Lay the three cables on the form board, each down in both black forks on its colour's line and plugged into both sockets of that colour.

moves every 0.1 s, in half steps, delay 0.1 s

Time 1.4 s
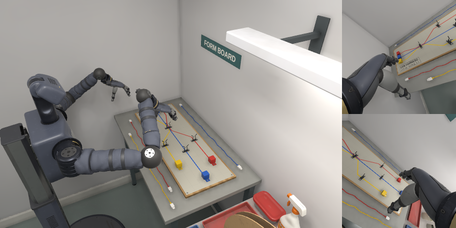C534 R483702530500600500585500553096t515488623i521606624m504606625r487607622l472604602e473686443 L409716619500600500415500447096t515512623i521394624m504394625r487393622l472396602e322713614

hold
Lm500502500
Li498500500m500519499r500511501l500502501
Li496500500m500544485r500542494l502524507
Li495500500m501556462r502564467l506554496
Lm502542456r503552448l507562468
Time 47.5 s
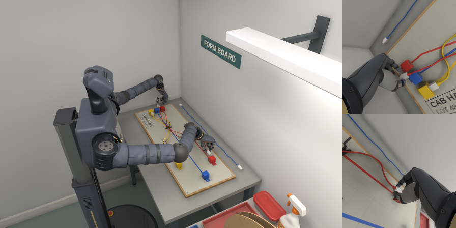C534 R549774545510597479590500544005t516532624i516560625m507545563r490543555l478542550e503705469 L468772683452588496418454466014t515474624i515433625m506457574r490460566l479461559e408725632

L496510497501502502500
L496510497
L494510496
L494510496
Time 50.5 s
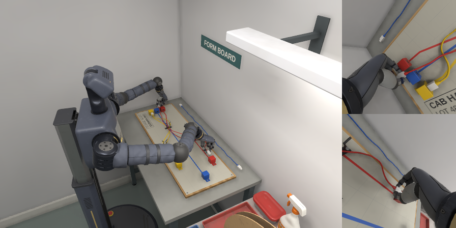C534 R549774545510597479590500544005t516532624i516560625m507545563r490543555l478542550e503705469 L467775682452588497418454466004t515468624i517442625m506456567r490460559l479460554e406727631

Lm500500497r500499498l500499498
hold
Rt499507498l501500501
L500492500502500495500m500499499r500499499l500499499
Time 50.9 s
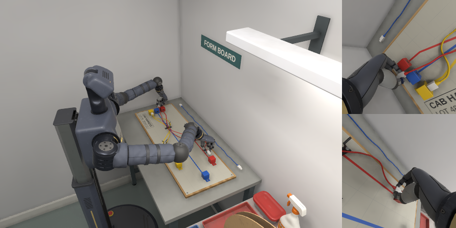C534 R549774545510597479590500544005t516532624i516560625m507545563r490543555l478542550e503705469 L467775682452588497418454466004t515468624i517442625m507456564r490459557l478459552e406727631

L502478499504498487500
L504472495506496481500
L509472486508494476500r499498499
L517480476510492472500
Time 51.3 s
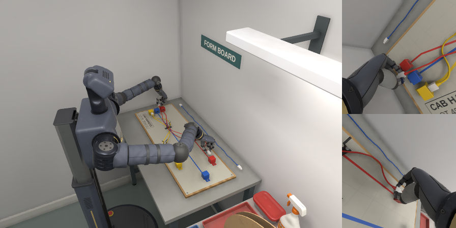C534 R549774545510597479590500544005t515532624i516560625m507545563r490543556l478542551e503705469 L468772682460591498415462463005t515468624i517442625m507455563r490458556l478458551e402727631

L522490464512490471500
R500502500 L527498457510488472500
R500504500 L528502454510488472500
R498508501 L528510454510488472500
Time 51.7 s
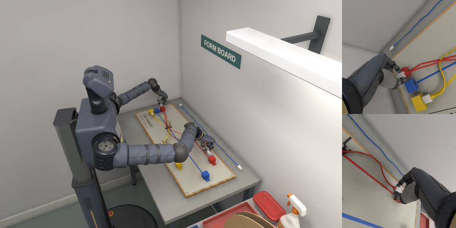C534 R549775545510597479590500544005t515532624i516560625m507545563r490543556l478542551e503705469 L474769674482598505412486454005t515468624i517442625m507455563r489457556l478458551e392737624

R498510501 L525520458509488473500
R498510501500498500500 L518530473506492481500
R498510501 L507538492503496489500
R499512498500494500500 L498536505501504497500
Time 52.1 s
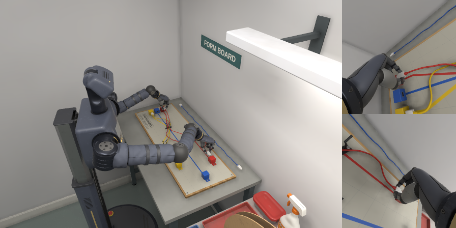C534 R549776545510597479590500545005t515532624i516560625m507545563r490543556l478542551e502706469 L479774667498599510415503447005t515468624i517442625m507455563r489457556l478458551e390746616

R502514490500486500500 L493526513500514500500t503481494
R503510487500484500500 L494512510500516500500
L496504505
hold
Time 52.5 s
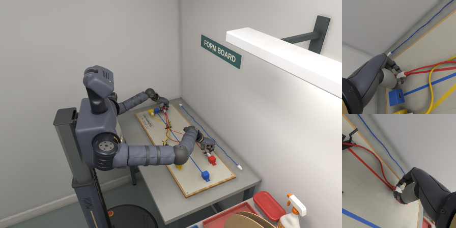C534 R549779544512597480585500552005t515532624i516560625m507545563r490543556l478542551e503707466 L478779669499600510411504454005t516468624i517441625m507455563r489457556l478458551e388745616

R500500500
hold
hold
hold
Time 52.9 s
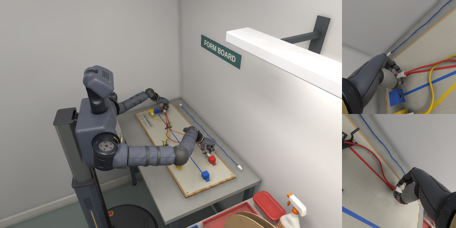C534 R549779544512597480585500552005t515532624i516560625m507545563r490543556l478542551e503707466 L478779670499600510411504454005t516468624i517441625m507455563r489457556l478458551e388745616

R501500497499504498500 L499498503500502500500
R502500495499506498500 L498498505497504499500
R502500495 L497500508
R504500494500502500500t501507498 L496500506
R503500492 L496498505
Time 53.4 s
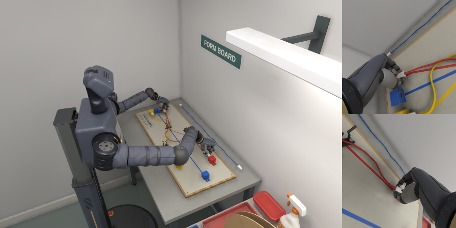C534 R549779543512597479587500550005t515532624i516560625m507545563r490543556l478542551e503707466 L477779671500600509410504456005t516468624i517441625m507455563r489457556l478458551e388744617

R503498492 L496498505
R503500492t500508498i501491497 L496498505
R504500491t500510497i502489496 L496500505
Rt500512496i502487495
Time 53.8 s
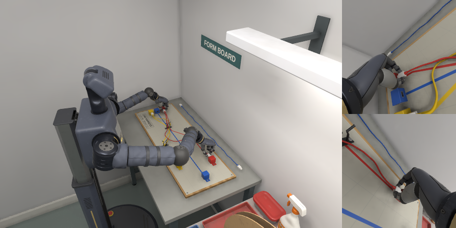C534 R549779543512597479587500550005t516532624i516559625m507545563r490543556l478542551e503707465 L477779671500600508410504456005t517468624i517441626m507455563r489457556l478458551e388744617

R503500492t500514496i502486495
Rt500516495i502484494
Rt500517495
Ri503483494
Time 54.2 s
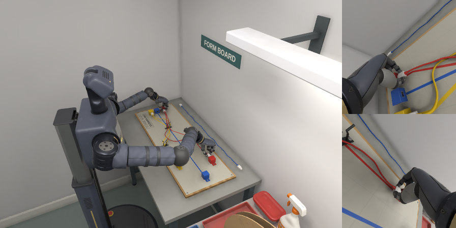C534 R549779542512597479587500550005t516532624i516559625m507545563r490543556l478542551e503707465 L477779672500600508410504456005t517468624i517441626m507455563r489457556l478458551e388744617

hold
hold
R505504493490504494500t501524490i505475488 L497502504511502503500t501474489i504526488
R506506490485504492500t501527488i505472486 L496504505517506507500t502470487i505529485
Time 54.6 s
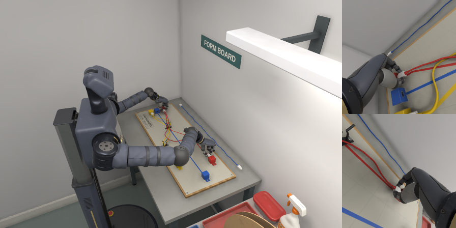C534 R549779542512597479587500549004t516533624i516559625m507545563r490543556l478542551e503707466 L477779672500600509410504456004t517468624i517441625m507455563r489457556l478458551e388744617

R509504486495506498500t501529488i505471486 L494504510504506503500i505530485
R511502481509506504500i506471486 L494500514489506497500
R511502478515496508500 L490500516484514495500t499471487
R510502477514486509500 L488502515485522497500
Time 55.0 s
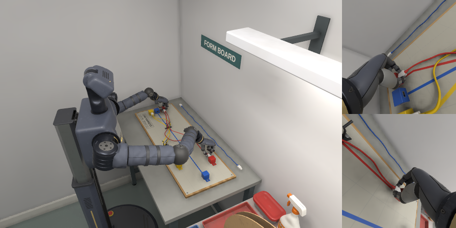C534 R550779542512597479588500548004t517533624i516559625m507545563r490543556l478542551e503707464 L477779673501600509408504461003t521466624i516441625m507455563r489457556l478458551e388742619

R511506478498486501500 L489502513498520501500
R511508481485490492500 L489504510514512506500t495473488
R509510482480500488500 L490506507522502507500t493473488i506531484
R509508482481508489500 L490506507520492508500
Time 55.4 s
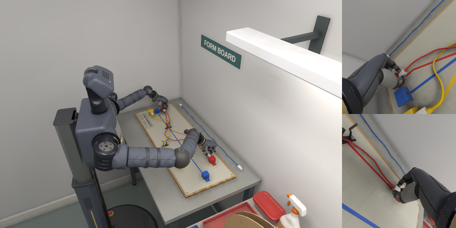C534 R550779541513597481583500556003t520534624i516559625m507545563r490543556l478542551e504706462 L476779673502600508404504473002t524465623i516441626m507455563r489457556l478458551e387740620

R511508478495514498500t496527488i506470485 L492504511504488503500t491474489i506532484
R515506477510514506500 L490504516487490497500
R515504472514502511500t499528488 L489504517482500496500t497472488i506531485
R513504473511492508500 L488504515485508497500
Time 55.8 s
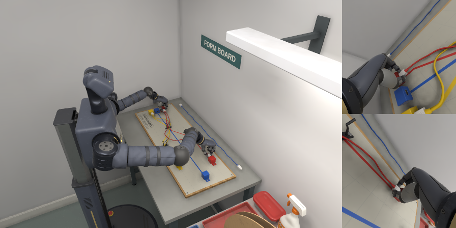C534 R550779541512597480586500551003t520534624i516559625m507545563r490543556l478542551e504707462 L476780674502600508406504468003t522466624i516441626m507455563r489457556l478458551e387741620

R509506482498492501500 L490504512500508500500
R506508486487498493500 L491504509514504506500
R507508487486502491500 L493504508514500506500
hold
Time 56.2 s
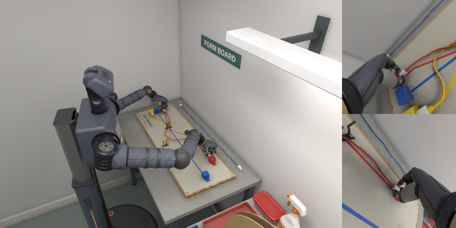C534 R551779540514597480583500556003t521535624i516559625m507545563r490543556l478542551e504706461 L476779674502600509404504473002t524464623i516440626m507455563r489457556l478458551e387740620

hold
hold
hold
R508506489498510501500t498514495i502484494 L496502506501486502500t497486495i503517494
R505504493498518501500t501500500i500499500 L499500503500472500500t500501500i500501500
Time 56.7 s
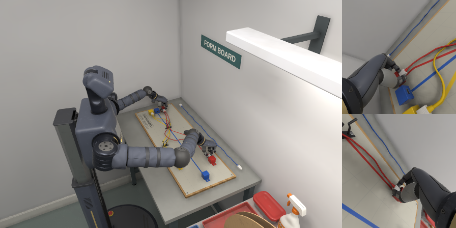C534 R551779540514597479583500555003t521535624i516559625m507545563r490543556l478542551e504706462 L476779674502599510404504472002t524464623i516440626m507455563r489457556l478458551e387741619

R504502498500522500500t500499500i500502500 L502498499498468501500t500501500i500499500
R501500502500520500500t500498500i500503500 L504498495498470501500t500502500i499497500
R500500504500514500500t500498500i500504500 L504496495500478500500t501502499i499496499
R498498505500508500500t498496500i500505500m500500502r500499502l500499501 L503496496500486500500t499505500i499493499m500500502r500501502l500501501
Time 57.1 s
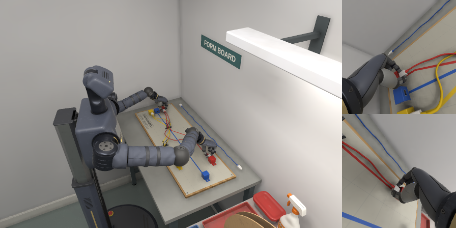C534 R551779540511597477590500543008t521531624i516562625m507545563r490543556l478542551e503707466 L476779674499600509412504452007t523468624i516438626m507455563r489457556l478458551e388744617

R499494503t496495500m500500504r500496504l500498504 L501494497t495506500m500503504r501504503l501503503
R501490502t494496500i499502500m499500506r500499505l500499503 L501492497t492505501i499495500m500501507r500501505l500501504
R500480500t495499500i499501500m499500506r500499503l501499505 L500480500t493501500i499499500m500500506r500501503l501501503
R500466500r500501504 L500466500i500501500m500499505r500499505l500499504
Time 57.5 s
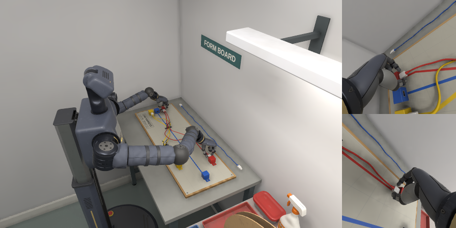C534 R551778541510597477591500541014t517526624i515566626m506545568r490541560l478540554e503706466 L476778673499600509414504449015t518474624i515431625m507457568r490459560l478460554e388743617

R500452500l501499504 L500452500i500502500m500500505r500501505l501501505
R499444498m500500502r500501503 L499446498m500500503r500501505
R499454498m500500502r500500502l500500502 L499452498m499500502r500500502
R500468500m500500502e503490496 L499468498r500500501
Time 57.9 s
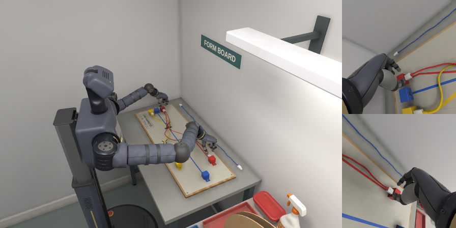C534 R551767541510597477591500541014t515527624i515567626m506544571r490542564l479539559e505700464 L476768673499600509414504449014t515473624i515433625m507457573r490460565l479461559e388740620

R500484500m500500502r500499501 L500484500
Rr500499501
hold
Rm500499501r500499501
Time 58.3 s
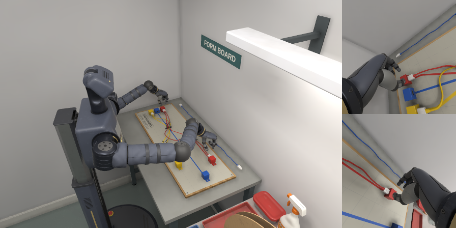C534 R551764541510597477591500541014t515527624i515567626m506544574r490540566l479539559e505700464 L476765673499600509414504449014t515473624i515433625m506457574r490460566l479461559e388739621

hold
B500500502
B501500503
hold
B509500501
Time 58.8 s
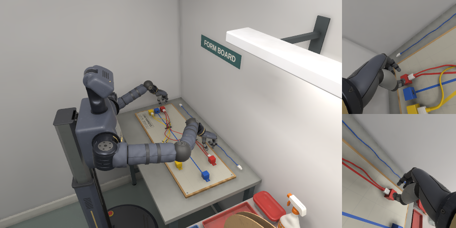C534 R551764541510597477591500542013t515527624i515567626m506543574r490540566l479539559e505700465 L475765674499600509415504448014t515473624i515433625m506457574r490460566l479461559e388739621

L502500499 B523500500
B538500499
B544500497
B541500497
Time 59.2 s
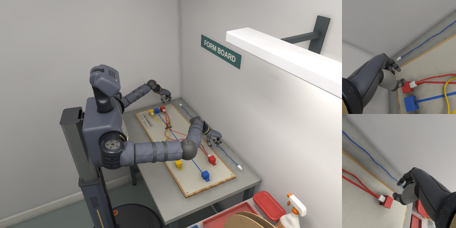C534 R564764544510597477591500542013t515527624i515567626m506543574r490540566l479539559e519700468 L488765676499600509415504448013t515473624i515433625m506457574r490460566l479461559e401739623

B528500498
hold
hold
hold
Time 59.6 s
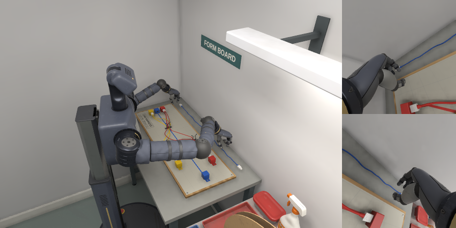C534 R572765545510597477591501541013t515527624i515567626m506543574r490540566l479539559e526700468 L498765677498600509414503449014t515473624i515433625m506457574r490460566l479461559e409739625

hold
hold
hold
hold
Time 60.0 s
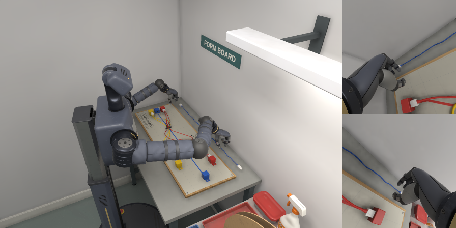C534 R572765545510597477591500542013t515527624i515567626m506543574r490540566l479539559e525700468 L497765678499600509414503448014t515473624i515433625m506457574r490460566l479461559e408739625

hold
L495496498
hold
R507504496 L506504504
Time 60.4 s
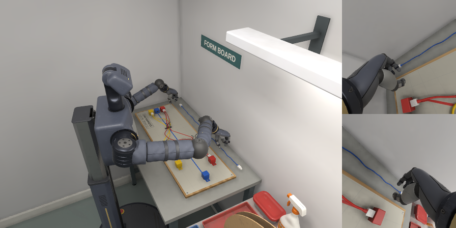C534 R571764545510597477591500542013t515527624i515567626m506543574r490540566l479539559e525700468 L496764677499600509414504448014t515473624i515433625m506457574r490460566l479461559e408739625

R517510485503500501500 L512510514501502502500
R529514469504500503500 L520512530501504502500
R550514452506500504500 L534512548502508504500
R565512439509500504500 L545510560503510505500
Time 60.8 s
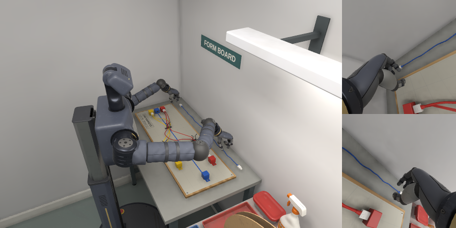C534 R575766541509597479591500542013t515527624i515567626m506543574r490540566l479539559e526700466 L499767682498600509413503450014t515473624i515433625m506457574r490460566l479461559e411738626

R573514431511498503500 L548512567504510507500
R567520434509498504500 L547520566505508504500
R552534448506500504500 L538534552504506503500
R534542466505500502500 L525542536503504501500
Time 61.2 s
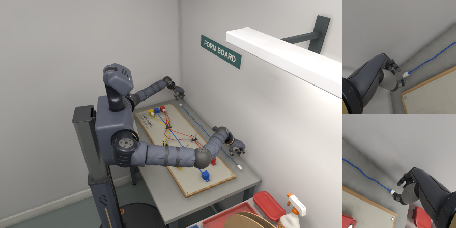C534 R591772526506599486591501542013t515527624i515567626m506543574r490540566l479539559e526703455 L510772697494599512410500457013t515473624i515433625m506457574r490460566l479461559e429731633

R519538481 L515538521
R510522488 L507524510
R503510496 L502510504
hold
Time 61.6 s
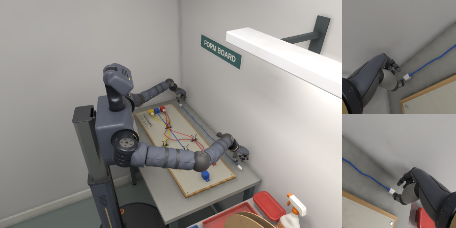C534 R594777524506599487591500542013t515527624i515567626m506543574r490540566l479539559e526706455 L512777700494599513410500457013t515473624i515433625m506457574r490460566l479461559e433731632

hold
hold
hold
R499516498500498500500 L501516497500502500500
R499532498 L500534496500504500500
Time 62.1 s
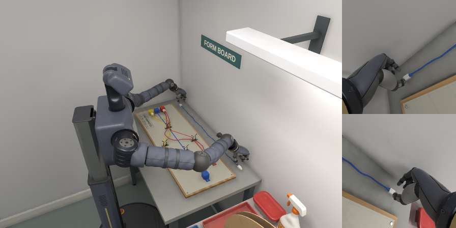C534 R594778524506599487590500543013t515527624i515567626m506543574r490540566l479539559e526706455 L512777700494599513410500457013t515473624i515433625m506457574r490460566l479461559e433731632

R499540498500498500500 L501540497
R500536500 L502534499
R500526500 L500524500
R500514500 L500514500
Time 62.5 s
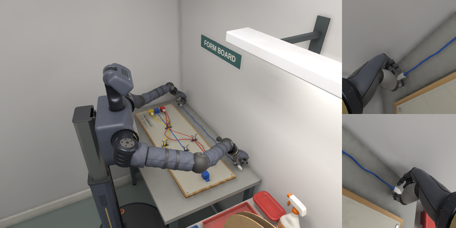C534 R594786523506599487590500544013t515527624i515567626m506543574r490540566l479539559e524711457 L512786700494599513409500459013t515473624i515433625m506457574r490460566l479461559e435734630

R498506501 L500506500
hold
R499502498
hold
Li500501500
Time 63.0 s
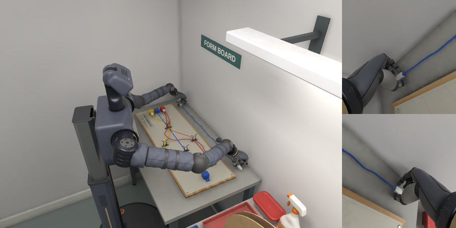C534 R593786524506599487590500544013t515527624i515567626m506543574r490540566l479539559e524711457 L512787700495599513409500459013t515473624i515433625m506457574r490460566l479461559e436734630

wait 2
Rt500505500i501494500 Lt499497500i500505500
hold
Lt500497501i501506500
R500502500t500504500i500493500 Lt500497501i500506500
Rt500504500i500494500 Lt500496500i500506500
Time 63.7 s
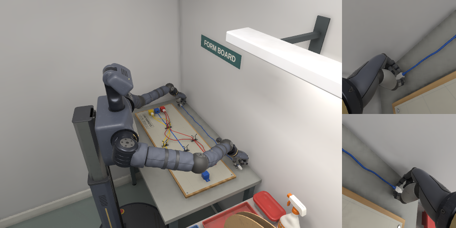C534 R594786523506599487590500544007t515531624i516563626m506543574r490540566l479539559e524711457 L512786700495599513409500459008t515470624i516437626m506457574r490460566l479461559e435734630

Rt500502500i500497499 Lt500494500i500506500
Rt501506498i502492497m500500499r500500499 Lt501496499i501505499
Rt501513495i502485494m500500497r500500497l500500497 Lt501489497i502512496m500500499r500500498l500500499
Rt502518493i504480492l501500497 Lt502483494i503518493m501500497r500500497l501500497
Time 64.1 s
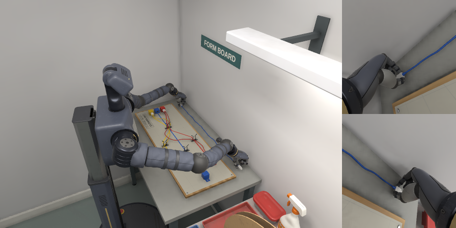C534 R594786523506599487590500544005t515532624i516560626m506543574r490540566l479539559e524711457 L512786700495599513409500459005t515469625i515440626m506457574r490460566l479461559e435734630

Ri503482493m500500497r500500497 Lt502480493i504519492
Ri503482493m500500497r500500497l501501498 Lt502479493i504520492m500500497r500500497l501499497
Rm500500497r500500497l500500498 Lm500500497r500500497l501500497
Rm500500497r500500497l500500498 Lm500500497
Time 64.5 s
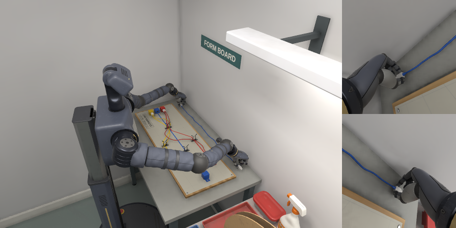C534 R593786523506599487590500544003t515533624i516560625m506543570r490540562l479540556e524711457 L512786700495599513409500459003t515467624i518442626m507457571r490460563l479461556e435734630

Rm500500497r500500497l500500498 Lt504480493m500500497r500500497l500500498
hold
R500490500m500500497r500501498l500501498 L501492497t506480493m500500497r500499497l500499498
R500472500 L501474497
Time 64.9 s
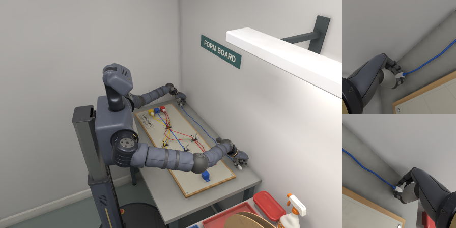C534 R593786523506599487590500544003t515533624i516560625m506544567r491540559l479540553e524711457 L512786700494599513409500459003t513467624i519442626m506457567r490460559l479461554e435734630

R500446500m500500497r499501498l500501498 L500446500
R497422499 L497420499m500499498r500499499l500499499
R489404497 L490404494
R477402490m500501499r500502499l500501499 L477400487
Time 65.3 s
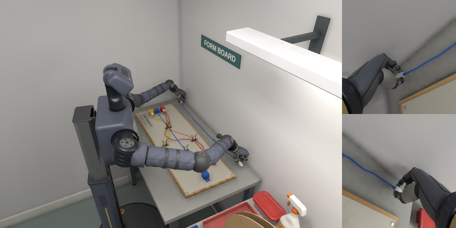C534 R593774524506599487590500544003t515533624i516560625m507544564r490541557l478541551e527703452 L512774699494599513409500459004t515467624i520441626m506456564r490459557l479459552e431730633

R458412479 L458410479t506480493m500499499r499499499l500499499
R436428472 L438428471
R419450465500502500500 L425450464e422504493
R409472459e488490429 L415472461498498501500e424522479
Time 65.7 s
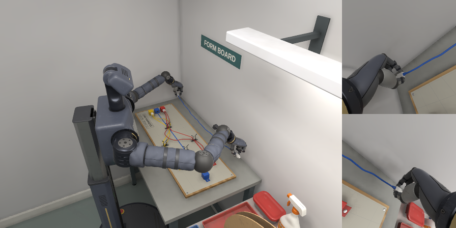C534 R583756519507599488590499544004t515533624i516560625m507545563r490542556l478542551e527694438 L502756694495599513409501459004t517467625i520441626m506455563r490458556l478458551e417727635

R406490454 L408490457
R405500455499502503500 L406498458
R405502455 L405500459
R403502456 L405502459
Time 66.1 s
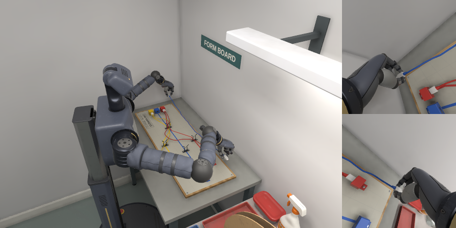C534 R565754511507599488591499542004t515533624i516560625m507545563r490542556l478542551e524693427 L485754687495599513409501458005t518467625i520441626m506455563r490458556l478458551e405733629

R409502459 L411502463498498501500
R421502464 L422502466
R441504472499502503500 L442504474
R461504482 L462504483
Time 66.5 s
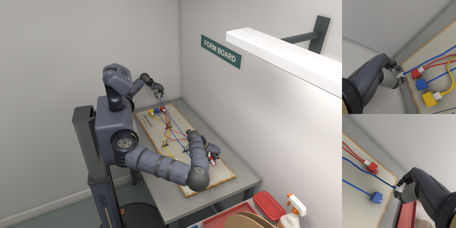C534 R545754502506599488591500542004t515533624i516560625m507545563r490542556l478542551e519694416 L465753678495599513410501457004t518467625i520441626m506455563r490458556l478458551e391741616

R479502490 L480502492
hold
hold
L500500500
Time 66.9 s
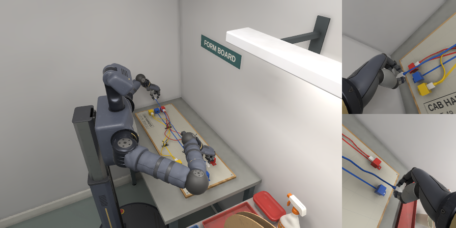C534 R541754500505599487591500541004t515533624i516560625m507545563r490542556l478542551e519694415 L461754676494599512410500457004t518467625i520441626m506455563r490458556l478458551e390741615

hold
hold
R498520501499502498500 L500520500503498501500
R499542503496502497500 L502542499505496502500t505480493i500521491r500499499
